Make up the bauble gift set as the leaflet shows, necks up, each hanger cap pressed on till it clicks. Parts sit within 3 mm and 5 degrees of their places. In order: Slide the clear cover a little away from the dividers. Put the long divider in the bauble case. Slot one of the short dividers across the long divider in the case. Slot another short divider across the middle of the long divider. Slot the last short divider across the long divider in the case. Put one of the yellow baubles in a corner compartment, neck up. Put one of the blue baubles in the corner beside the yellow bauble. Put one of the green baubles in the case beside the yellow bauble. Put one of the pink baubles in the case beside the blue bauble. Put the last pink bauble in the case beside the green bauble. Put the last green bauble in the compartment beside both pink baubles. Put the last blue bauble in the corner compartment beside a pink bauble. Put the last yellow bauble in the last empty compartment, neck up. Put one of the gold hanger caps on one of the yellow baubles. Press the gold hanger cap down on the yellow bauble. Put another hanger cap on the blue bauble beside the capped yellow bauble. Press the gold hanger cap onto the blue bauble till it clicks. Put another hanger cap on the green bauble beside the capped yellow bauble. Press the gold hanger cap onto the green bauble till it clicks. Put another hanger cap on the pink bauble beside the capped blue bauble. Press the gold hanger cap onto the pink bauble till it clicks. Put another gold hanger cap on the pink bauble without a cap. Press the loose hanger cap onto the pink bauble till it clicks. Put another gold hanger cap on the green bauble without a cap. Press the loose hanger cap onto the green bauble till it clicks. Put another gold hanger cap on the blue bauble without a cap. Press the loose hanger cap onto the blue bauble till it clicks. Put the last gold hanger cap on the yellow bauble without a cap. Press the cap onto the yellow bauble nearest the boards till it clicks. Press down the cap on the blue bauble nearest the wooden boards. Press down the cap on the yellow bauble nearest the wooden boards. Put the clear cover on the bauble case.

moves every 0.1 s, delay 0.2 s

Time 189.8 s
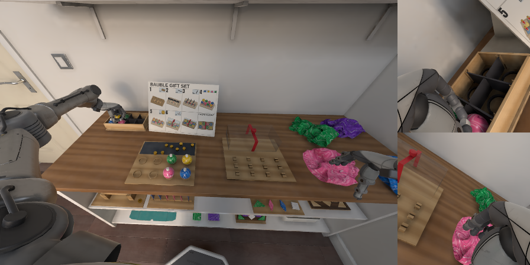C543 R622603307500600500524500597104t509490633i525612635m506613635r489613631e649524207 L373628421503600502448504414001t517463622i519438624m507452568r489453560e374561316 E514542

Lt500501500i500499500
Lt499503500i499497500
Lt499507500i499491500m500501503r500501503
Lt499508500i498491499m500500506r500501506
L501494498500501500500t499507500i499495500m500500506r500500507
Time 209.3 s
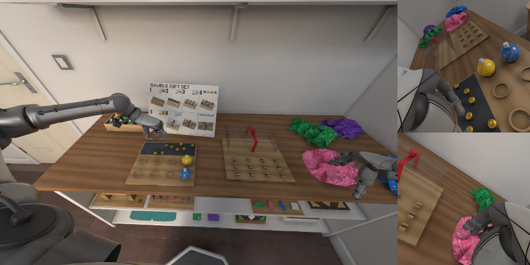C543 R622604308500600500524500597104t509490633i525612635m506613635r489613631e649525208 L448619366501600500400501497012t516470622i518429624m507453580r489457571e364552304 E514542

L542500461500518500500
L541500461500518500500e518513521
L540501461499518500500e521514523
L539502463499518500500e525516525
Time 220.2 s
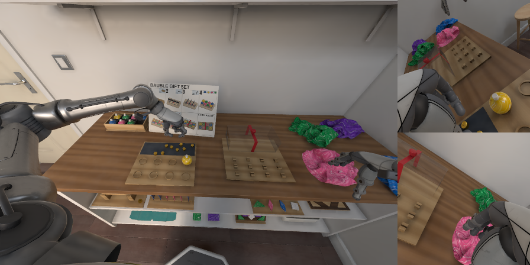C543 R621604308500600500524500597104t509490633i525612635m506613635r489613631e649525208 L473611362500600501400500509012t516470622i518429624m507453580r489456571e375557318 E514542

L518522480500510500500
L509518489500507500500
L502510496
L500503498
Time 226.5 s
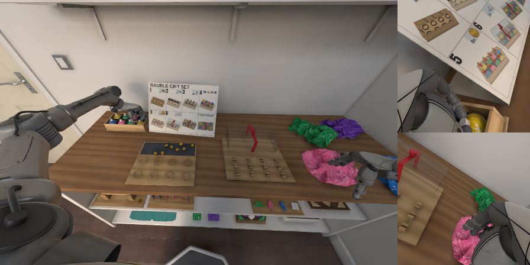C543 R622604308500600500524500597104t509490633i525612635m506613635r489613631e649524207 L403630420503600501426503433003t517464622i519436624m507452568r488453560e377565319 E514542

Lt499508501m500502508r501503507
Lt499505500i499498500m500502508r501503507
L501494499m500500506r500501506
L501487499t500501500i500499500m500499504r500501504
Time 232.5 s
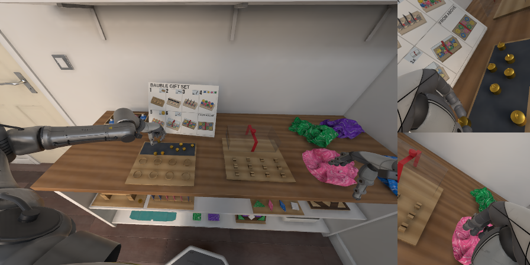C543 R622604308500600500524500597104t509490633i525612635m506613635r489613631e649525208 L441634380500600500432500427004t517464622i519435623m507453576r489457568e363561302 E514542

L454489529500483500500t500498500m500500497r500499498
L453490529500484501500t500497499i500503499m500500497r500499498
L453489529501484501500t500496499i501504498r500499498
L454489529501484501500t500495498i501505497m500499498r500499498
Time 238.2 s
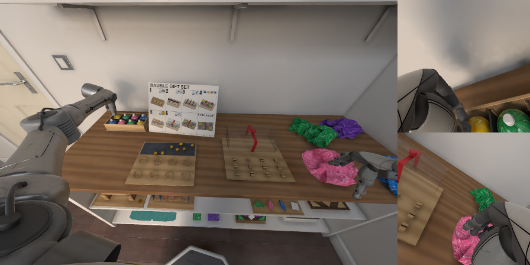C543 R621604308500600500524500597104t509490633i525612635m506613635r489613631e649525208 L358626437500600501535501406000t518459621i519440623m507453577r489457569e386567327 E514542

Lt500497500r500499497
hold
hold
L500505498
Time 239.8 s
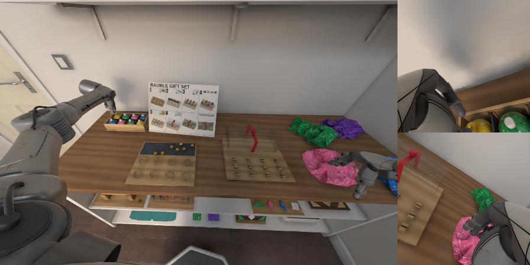C543 R622604307500600500524500597104t509490633i525612635m506613635r489613631e649524207 L360621436501600500533500406011t517469622i518430623m507453575r489456567e384565325 E514542

L549495475499509499500i500499500
L551502475499509499500
L551504475499509499500
L552504475499509499500
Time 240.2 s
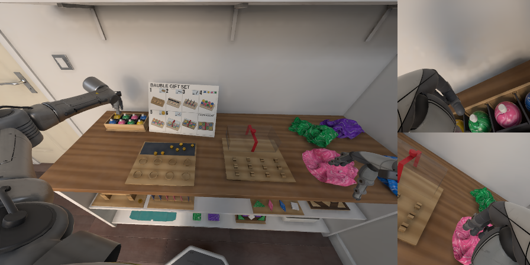C543 R622604308500600500524500597104t509490633i525612635m506613635r489613631e649524207 L378616427499600501521501402014t516471622i518427624m507453580r489457571e372558314 E514542

L551504475500508499500
L551505475500508499500
L551504475499509499500e500501500
L551504475499509499500e502500503
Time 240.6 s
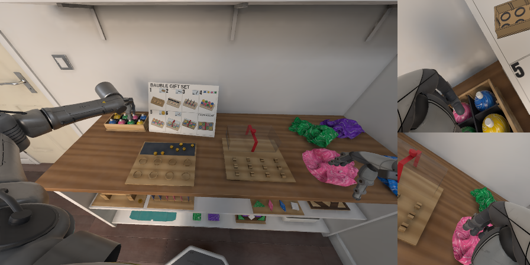C543 R622604308500600500524500597104t509490633i525612635m506613635r489613631e649524207 L400618417499600501509502400015t516471622i518427624m507453580r489456571e367558309 E514542

L551504475499508499500
L551505475499508499500
L551504475499508499500
L551504475499509499500
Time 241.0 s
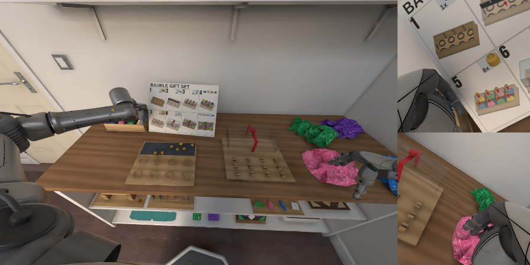C543 R622603308500600500524500597104t509490633i525612635m506613635r489613631e649524207 L425620405499600501495501400015t516471622i518427624m507453580r489456571e368560309 E514542

L550504476500509499500
L550505476500508499500
L550505475499508500500
L550504475499508500500e518514516
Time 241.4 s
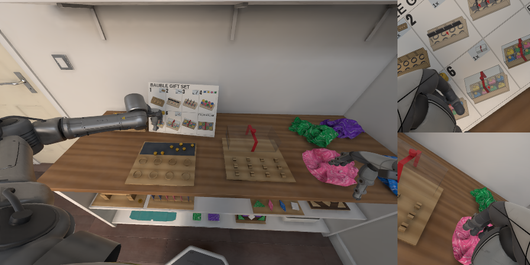C543 R622603308500600500524500597104t509490633i525612635m506613635r489613631e649524207 L444622396500600501484501401015t516471622i518427624m507453580r489456571e370564312 E514542

L550504475500508500500e520513517
L550505476500508499500
L549507476500509499500
L546510477500509500500
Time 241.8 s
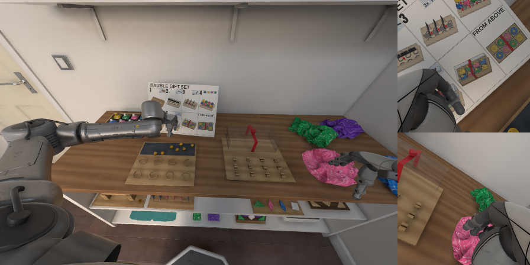C543 R621604308500600500524500597104t509490633i525612635m506613635r489613631e649524207 L466624386500600501472501404015t516471622i518427624m507453580r489456571e378570319 E514542

L541515479500509500500
L527518486499507500500
L513517493499504499500
L504510497500502499500
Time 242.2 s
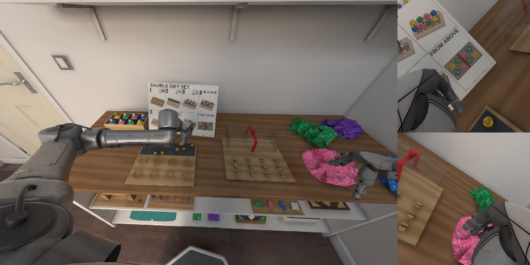C543 R621604308500600500524500597104t509490633i525612635m506613635r489613631e649524207 L486631376500600500459500409015t516471622i518427624m507453580r489456571e390581325 E514542

hold
hold
hold
hold
hold
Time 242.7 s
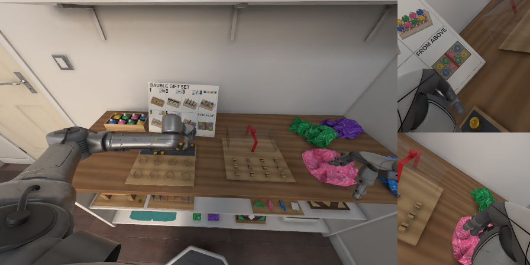C543 R621604308500600500524500597104t509490633i525612635m506613635r489613631e649524207 L487634376500600500458500409015t516471622i518427624m507453580r489456571e391583325 E514542

L498500500
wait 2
L499499500
hold
L500500499e501497502
L503505499
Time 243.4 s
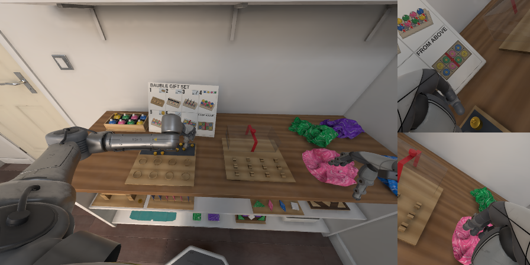C543 R621604308500600500524500597104t509490633i525612635m506613635r489613631e649524207 L487634376500600500458500409015t516471622i518427624m507453580r489456571e390583325 E514542

L506511500500501500500t500498500i500502500
L505515500t501495500i501505500
L502514499
L499508499t501495500i501505500
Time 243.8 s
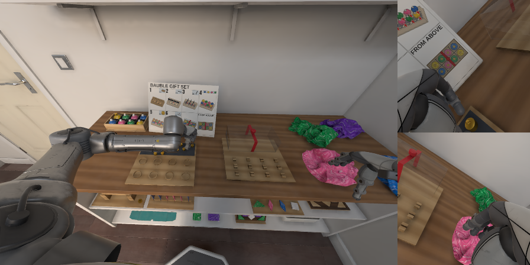C543 R621604308500600500524500597104t509490633i525612635m506613635r489613631e649524207 L489637376500600500457500410013t516470622i518428624m507453580r489456571e392584326 E514542

Lt501495500i500505500
Lt501495500i500505500
Lt500499500i499500500
L499500499t500498499i500503498
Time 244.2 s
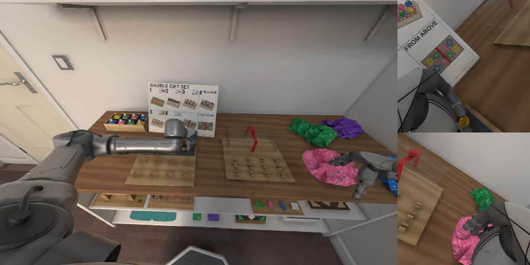C543 R621604308500600500524500597104t509490633i525612635m506613635r489613631e649524207 L489640376500600500457500410005t517465622i519433624m507453580r489456571e393586325 E514542

L499493499t500495498i501506497m500500497r500500497
L497483500500499500500t500492497i501508497
L485474504500497500500t500493497m500500496r500500497
L472472508500495500500t500493498i501506498m500500497r500500497
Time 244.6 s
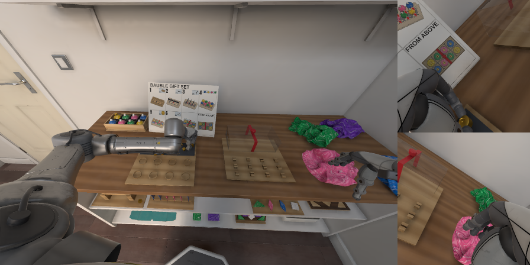C543 R621604308500600500524500597104t509490633i525612635m506613635r489613631e649524207 L489638376500600500457500410004t517464622i518434623m507453578r489456570e392586325 E514542

L460478512500494500500t500496499i501503499m500500497r500500497
L451486515500494500500t500497500m500500497r500500497e470475484
L448491517500495500500t500497500m500500497r500499497
L447494517500495500500t500497499i500503499m500499498
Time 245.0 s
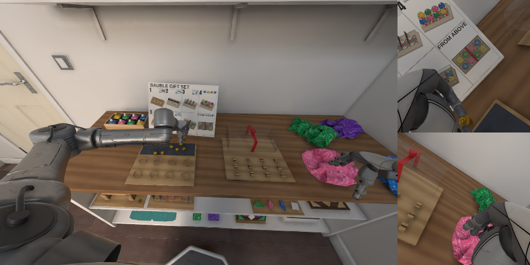C543 R621604307500600500524500597104t509490633i525612635m506613635r489613631e649524207 L473628381500600500465501406003t517464622i519434623m507453574r489456565e381575321 E514542

L447495516500495500500t500496499i500504499r500499499
L447495516500495500500t500495498i500505498m500499499r500499499
L448496516500495500500t500494498m500499498r500499498
L448496517500494500500t500493498i501506497m500500497
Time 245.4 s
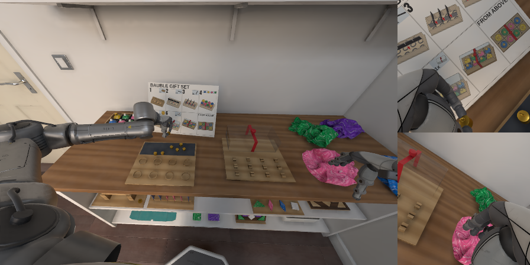C543 R621604308500600500524500597104t509490633i525612635m506613635r489613631e649524207 L453626388500600500471500404004t517464622i518434624m507452572r489455563e373568314 E514542

L448495517500494501500t500493498i501507497m500500497r500499498e488481487
L447495516500495501500t500493498
L447495516501495500500t500493498m500499499
L448495516501495500500t500493498
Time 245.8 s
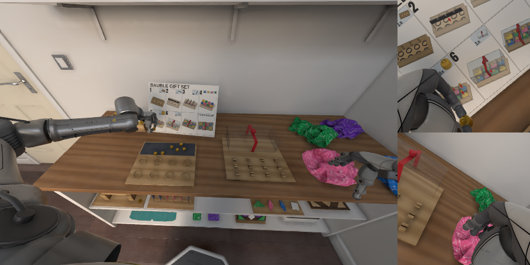C543 R622604308500600500524500597104t509490633i525612635m506613635r489613631e649524207 L428624396500600500480500402003t517463622i518435623m507452568r489454561e364558305 E514542

L448495516500495500500t500493498
L448495517500495500500t500493498
L448495517501494501500t500493498
L449495516501494501500t500493498
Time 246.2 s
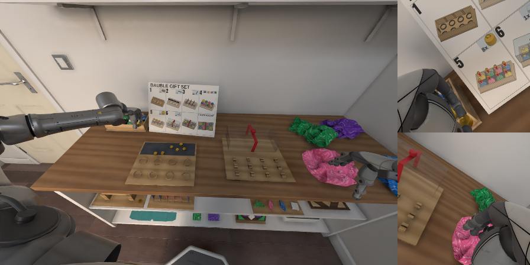C543 R622604308500600500524500597104t509490633i525612635m506613635r489613631e649524207 L408623403501600500486500401004t517463622i518435623m507451568r489454561e362554301 E514542

L448495516500495501500t500493498
L448495516500495501500t499493498e503498505
L448495516501494500500t499493498r500500499e504500507
L448495516501494501500t499493498e506504510
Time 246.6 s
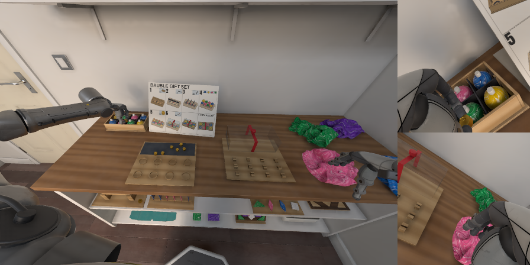C543 R622604308500600500524500597104t509490633i525612635m506613635r489613631e649524208 L385621410501600500494500400004t517463622i518435623m507451568r489454561e362552301 E514542

L450498516500495501500t499493498e510508514
L455501514500495501500t499493498
L467504510501495501500t499493498
L480507506t499493498
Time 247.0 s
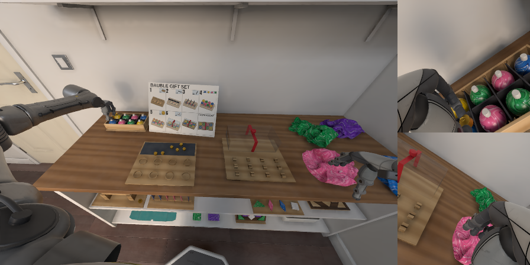C543 R622604308500600500524500597104t509490633i525612635m506613635r489613631e650524207 L363620418501600500502500400004t517463622i518435623m507451568r489454560e364553305 E514542

L491505502500498501500t499493498
L498500500500499501500t499493497
Lt499494498i501506498
Lt499497499i501503499r500500501
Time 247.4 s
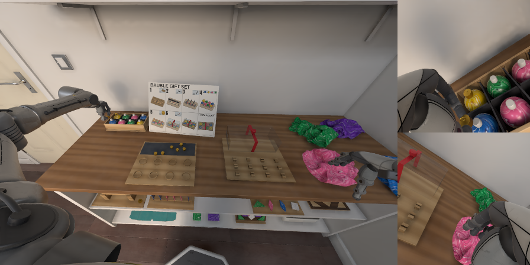C543 R622604307500600500524500597104t509490633i525612635m506613635r489613631e650524207 L355623420501600500506500400004t517463622i518435623m507451568r489454560e367557308 E514542

Lt499498499m500501502r500500502
Lt499498500m500501503r500501503
L501499498t499497499
L502499498t499497499i500503499m500500502r500501502
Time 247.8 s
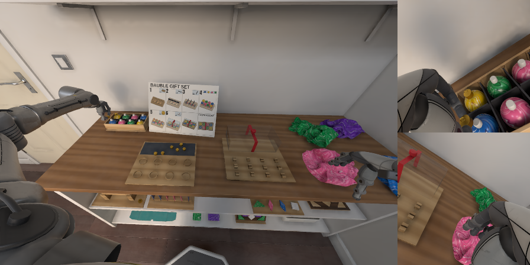C543 R622604308500600500524500597104t509490633i525612635m506613635r489613631e650524207 L355623420500600500506500400004t517464622i519434624m507452569r489454561e367557309 E514542

Lt499497499
Lt499497499
Lt499497499
Lt499497499
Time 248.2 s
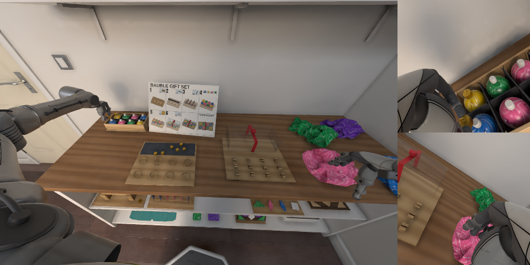C543 R622604308500600500524500597104t509490633i525612635m506613635r489613631e650524207 L355623420500600500506500400004t517464622i519434624m507452572r489455564e367557308 E514542

L502500500t499497499
L504504503500500499500t499497499
L505507503t499497499
L503507501t499497499
L501507499t499497499
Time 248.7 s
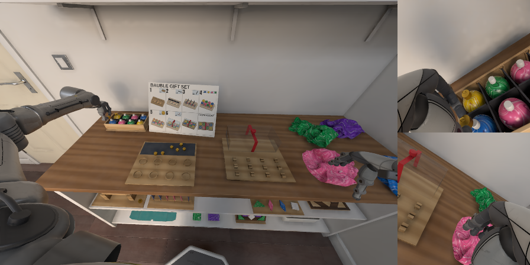C543 R622604308500600500524500597104t509490633i525612635m506613635r489613631e650524207 L356624421501600500506500400004t517464622i518434624m507452572r489455564e368558309 E514542

L500507499t499497499
L500505499t499498499i500502499
L500502499t500500501i500501500
L500500499t500501500i500499500
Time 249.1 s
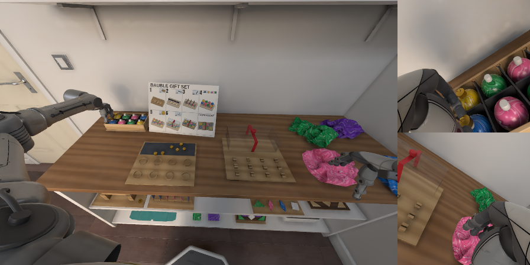C543 R622604308500600500524500597104t509490633i525612635m506613635r489613631e650524207 L357627421501600500506500400004t517464622i518434624m507452572r489455564e369560310 E514542

Lt500501500i500499500
Li500498500
Lt500501500
Lt500502500i500498500
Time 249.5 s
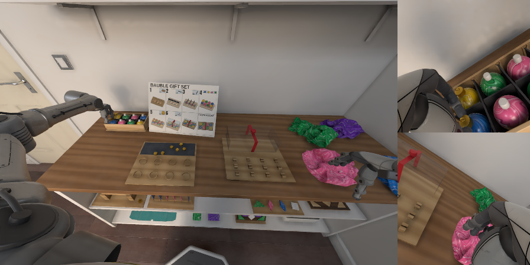C543 R622604308500600500524500597104t509490633i525612635m506613635r489613631e649524207 L357628421501600500506500400006t517465622i518433624m507452572r489455564e369560310 E514542

L501497499m500500502r500501502
L502494499500500501500m500501505r500501505
L502492499t500496500i500504500m500501508r500501507
L501492499i501505500
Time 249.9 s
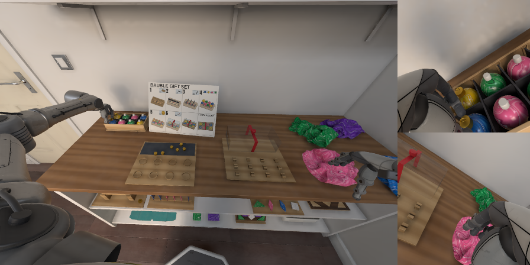C543 R622604308500600500524500597104t509490633i525612635m506613635r489613631e650524207 L357628421501600500506500400009t517467622i518431624m507452573r489456565e369560310 E514542

L501494499t501495500i501505500
L501496499t501495500i501505500
Lt501495500i500505500
Lt501495500i500505500
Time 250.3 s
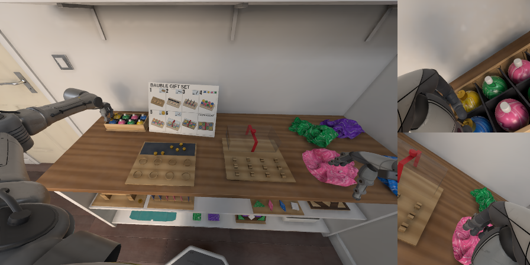C543 R622604308500600500524500597104t509490633i525612635m506613635r489613631e650524207 L357626422500600500506500400001t518462622i519436624m507453580r489456571e369559310 E514542

L500500499t501495500i500505500
L500501499t501495500i501506499
L500504499t500497499i501504498
L500507498t500497498i501505496m500500498r500500498
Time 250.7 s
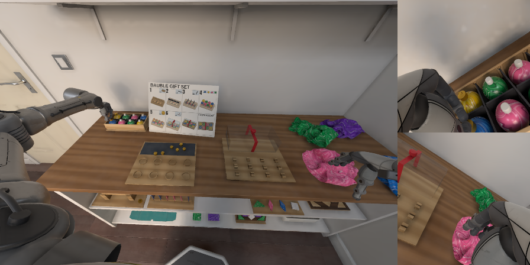C543 R622604308500600500524500597104t509490633i525612635m506613635r489613631e649524207 L357625422500600500506500400000t518457622i519440625m507453580r489456571e369559310 E514542

L500509498t500497498m500500497r500500497
L500510498t500496499m500500496r500500497
L500509499t500496499m500500497r500500497
Lt500495499i500504499m500500497r500499497
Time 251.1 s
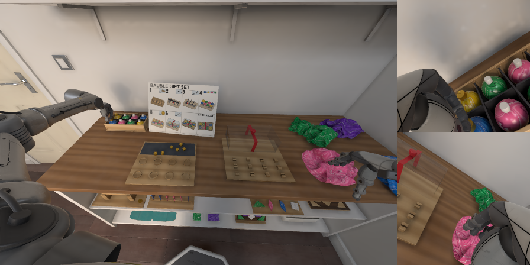C543 R621604308500600500524500597104t509490633i525612635m506613635r489613631e649525208 L357626422500600501506501400000t519457621i520443622m507453578r489456569e369560311 E514542

hold
Lt500494499i501505499m500500497r500499498
Lt500493499i501506499m500500497r500499498
L499507499t500492498i501506498m500500497r500499497
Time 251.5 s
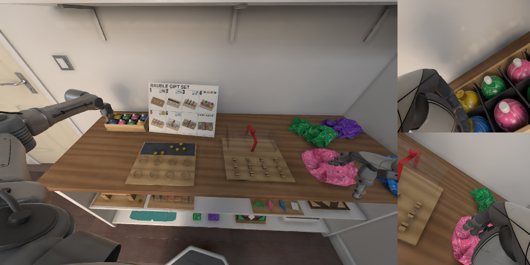C542 R621604308500600500524500597104t509490633i525612635m506613635r489613631e649525208 L357626422500600501506501400000t519457621i520443621m507453574r489455565e369560311 E514542

L499503499t501491498i501507498m500499497
L499501498t500496499i500503499m500500499r500500499
L499500498t500500499i500499500m500500502r500501502
Lt500501500m500500502
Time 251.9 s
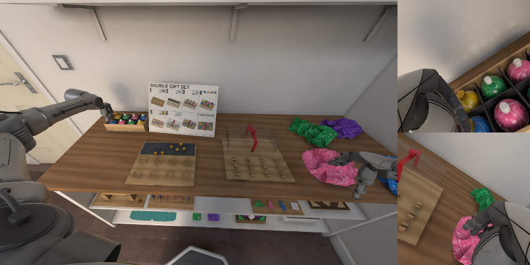C543 R622604308500600500524500597104t509490633i525612635m506613635r489613631e649525208 L357626422500600500506500400000t519456621i520444622m507452570r489454562e369560311 E514542

Lt500501500m500500502
Lt500501500i500498500
L500499499t500502500
L500494499t499506500i499493500
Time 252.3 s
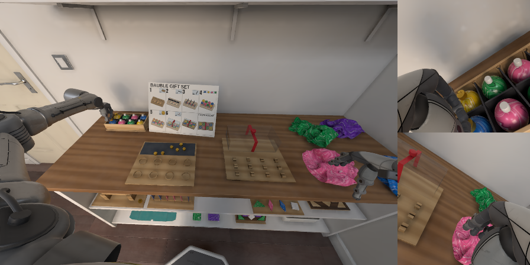C543 R622604308500600500524500597104t509490633i525612635m506613635r489613631e649524207 L357626422500600500506500400000t518458621i520443622m507453572r489455565e369559310 E514542

L501486499500501500500t498512501i498487502m500500502r500501503
L508480495500506500500t498512501i498487502m500501504r500501505
L520479489500512500500t499508501m499500506r500501505
L531484484500515500500r500500504
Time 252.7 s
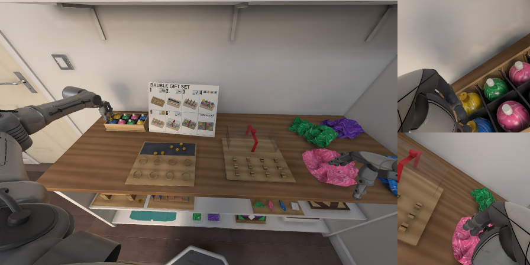C543 R622604307500600500524500597104t509490633i525612635m506613635r489613631e650524207 L358623421500600500504500400007t517466621i519433623m507453574r489456566e368558310 E514542

L542492480500517500500m500500503r500500502e490487487
L547501477500517500500e491490486
L548506476500516499500m500500501e493494489
L548508476499515499500e496496494
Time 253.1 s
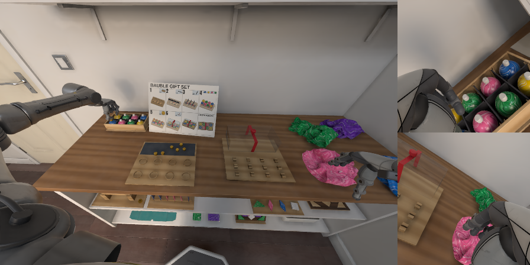C543 R622604308500600500524500597104t509490633i525612635m506613635r489613631e650525207 L372618415499600500481500402014t516471622i518427623m507453579r489456571e364553304 E514542

L547508477499515499500
L547508477500515499500
L548509476500515499500
L548509476499515499500
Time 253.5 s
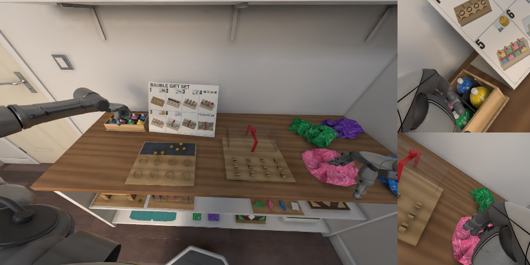C543 R622603308500600500524500597104t509490633i525612635m506613635r489613631e649524207 L393621405499600500460500408014t516471622i518427623m507453580r489456571e361549300 E514542

L548509477499515499500
L548508477499516499500
L548508477500516499500
L547508477500515499500
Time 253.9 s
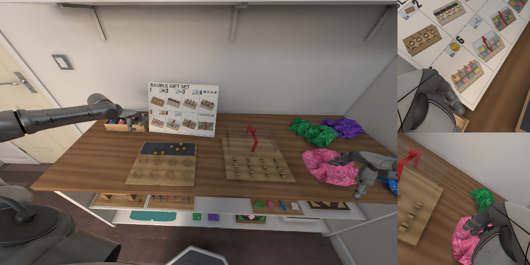C543 R622603308500600500524500597104t509490633i525612635m506613635r489613631e649524208 L413625396499600500441500420014t516471622i518427623m507453580r489456571e361551299 E514542

L547509477499514499500
L547509477499515499500e508511512
L547508477500515500500e510512514
L546508477500514500500e512514516
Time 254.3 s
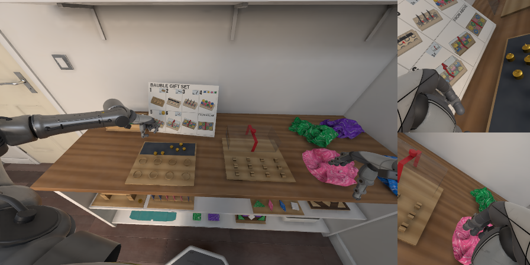C543 R622603308500600500524500597104t509490633i525612635m506613635r489613631e649524208 L434629386500600500424500435014t516471622i518427623m507453580r489456571e363555302 E514542

L544507478500514499500
L536506482500512499500
L525504487500508500500
L515502492499505500500
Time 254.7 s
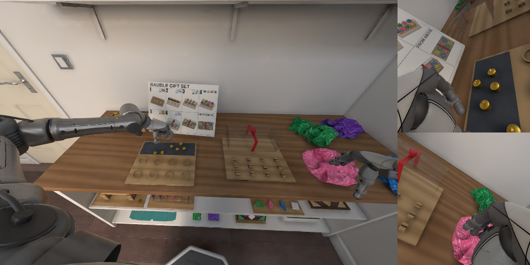C543 R621603308500600500524500597104t509490633i525612635m506613635r489613631e649524207 L453632377500600501412500453014t516471622i518427623m507453580r489456571e367560308 E514542

L506500496
hold
L499500499500500499500
hold
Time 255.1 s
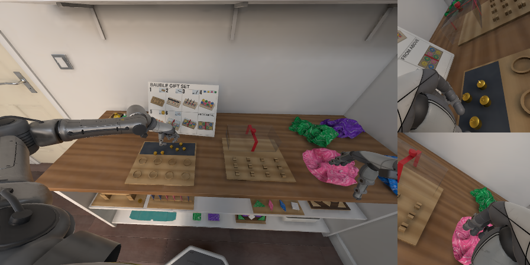C543 R621603308500600500524500597104t509490633i525612635m506613635r489613631e649524207 L459633374499600500409499458014t516471622i518427623m507453580r489456571e369563311 E514542

hold
L503505497
L506511496t500499500i500501500
L505514497t501495500i500505500
